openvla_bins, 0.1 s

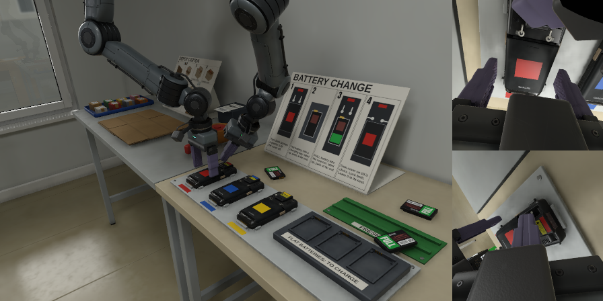R -5 18 1065, -51 71 48, 86 40 32, 0. L -64 52 1022, 8 92 40, 58 28 -77, 81. Base. Camera 489, -8 -92 -40

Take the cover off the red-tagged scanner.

128 129 129 128 128 128 0 128 129 128 128 128 128 219 128 128 128
